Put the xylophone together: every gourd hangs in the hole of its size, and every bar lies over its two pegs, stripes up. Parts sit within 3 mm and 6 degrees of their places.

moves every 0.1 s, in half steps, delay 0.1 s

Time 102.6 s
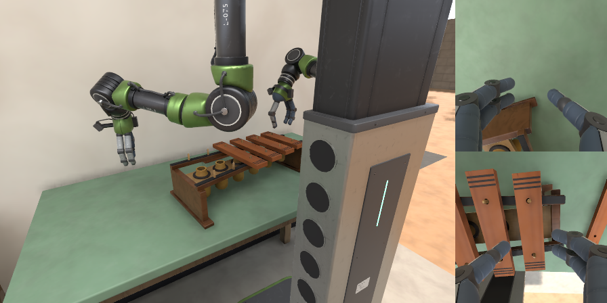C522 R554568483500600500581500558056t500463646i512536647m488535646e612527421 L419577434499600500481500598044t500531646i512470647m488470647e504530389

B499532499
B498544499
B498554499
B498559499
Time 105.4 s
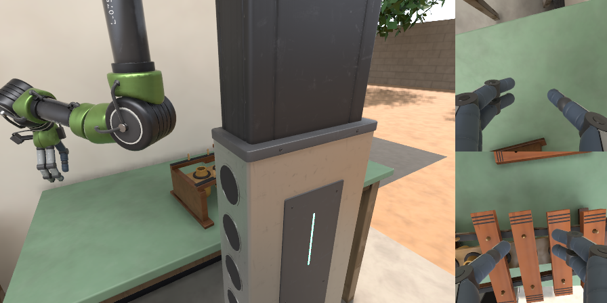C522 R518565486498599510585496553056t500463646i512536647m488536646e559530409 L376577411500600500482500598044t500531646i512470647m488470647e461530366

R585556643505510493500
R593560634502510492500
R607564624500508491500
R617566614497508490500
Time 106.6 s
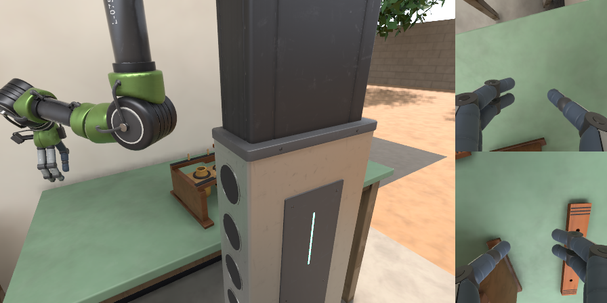C522 R576596526504600502591495542056t500463646i512536647m488536646e567522451 L376577411500600500482500598044t500531646i512470647m488470647e461530366

R656554456498506505500
R643548445498506505500
R620536444498506505500
R593526449
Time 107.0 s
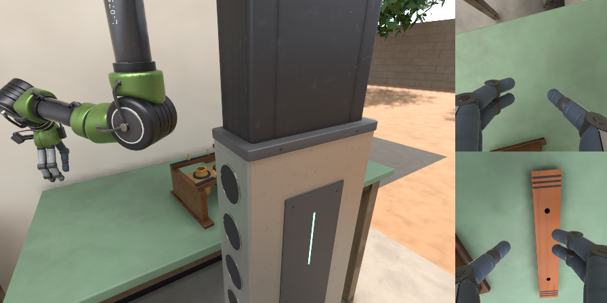C522 R597603520501600501592499539056t500463646i512536647m488536646e575520453 L376577411500600500482500598044t500531646i512470647m488470647e461530366

R558514464
hold
R510500490500500500500
hold
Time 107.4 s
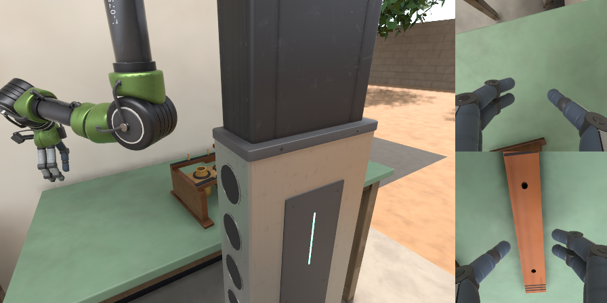C522 R606606515500600500593500538056t500463646i512536647m488536646e581519453 L376577411500600500482500598044t500531646i512470647m488470647e461530366

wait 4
R497498499
R496498497
hold
hold
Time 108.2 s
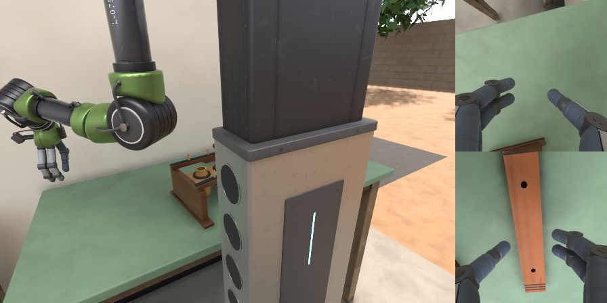C522 R606606515500600500592500538056t500463646i512536647m488536646e581519453 L376577411500600500482500598044t500531646i512470647m488470647e461530366

hold
R498514496
R496530497
R496544497
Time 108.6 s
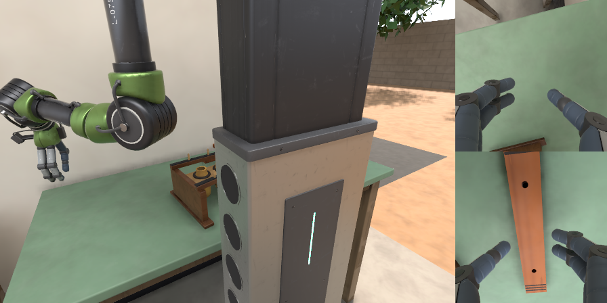C522 R606608515500600500592500538056t500463646i512536647m488536646e581519453 L376577411500600500482500598044t500531646i512470647m488470647e461530366

R497548499
R498542496
R501532497
R501518497
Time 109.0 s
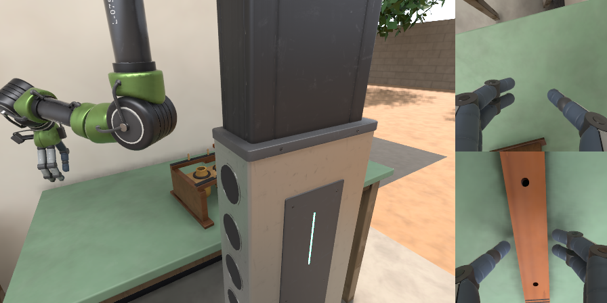C522 R606614515500600500592500538056t500463646i512536647m488536646e583517457 L376577411500600500482500598044t500531646i512470647m488470647e461530366

hold
hold
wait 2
R499500498t500505500i500495500m500495500
hold
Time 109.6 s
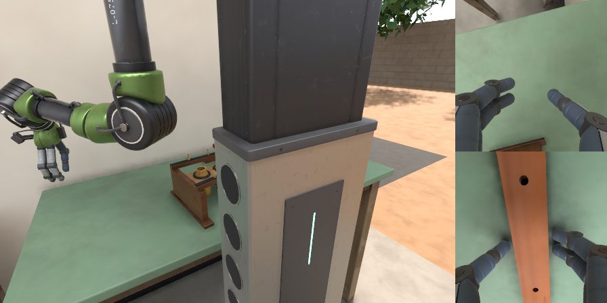C522 R606616515500600500593500538055t500463646i512536647m488535646e584515458 L376577411500600500482500598044t500531646i512470647m488470647e461530366

Rt500505500i500495500m500495500
R499500498t500505500i500495500m500495500
Rt500505500i500495500m500495500
Rt500501500i500499500m500499500
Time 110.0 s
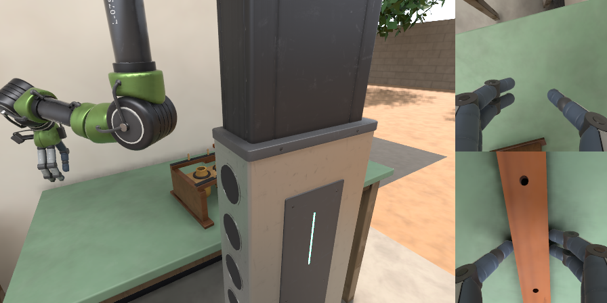C522 R606616515500600500592500538044t500469646i512530647m488530647e584515459 L376577411500600500482500598044t500531646i512470647m488470647e461530366

Rt500508498i500494499m500494499
Rt500517495i500488497m500488497
Rt500523492i500483495m500483495
R501496497t500521493i500483495m500483495
R501488497502500499500t500521493i500482495m500482495
R501474497505500497500
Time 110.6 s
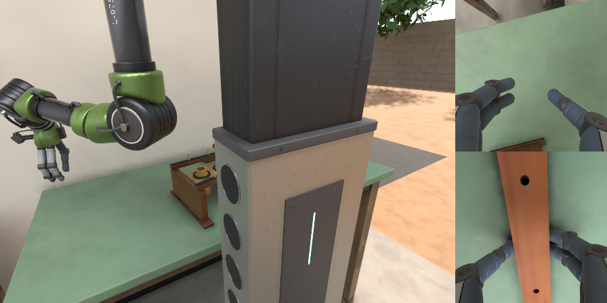C522 R606616515500600500592500538040t500472645i512529646m488529646e584515459 L376577411500600500482500598044t500531646i512470647m488470647e461530366

R498458496511500494500
R498446496516500491500
R497436495522500490500
R496428493527500487500
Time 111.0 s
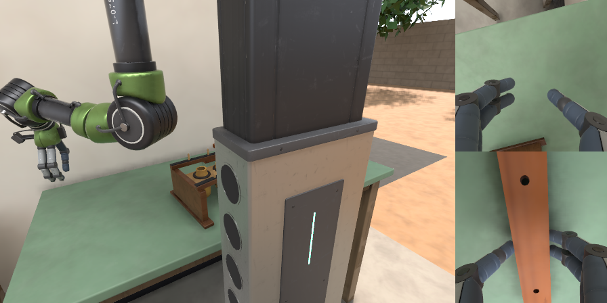C522 R606611515503600505592495538040t500472645i512529646m488529646e578521449 L376577411500600500482500598044t500531646i512470647m488470647e461530366

R494420494533500484500
R491408496536500483500
R484388500536500483500
R472368504534500484500
